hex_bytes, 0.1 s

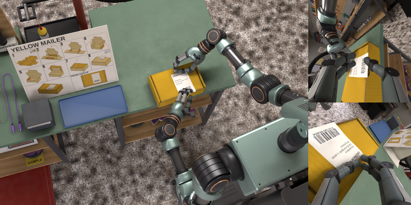R 170 1661 753, -66 65 -38, -75 -55 36, 0, tips 0 -7 143, 12 10 147, -12 10 147. L 213 1634 622, 47 31 82, 28 84 -47, 18, tips 0 18 145, 12 -17 146, -12 -16 147. Base. Camera 2583, 3 94 34, 100 -4 0

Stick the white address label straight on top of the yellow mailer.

800800800800800800BA5800800800800800800800800800800800800800800800DC0800800800800800800800800800800800800
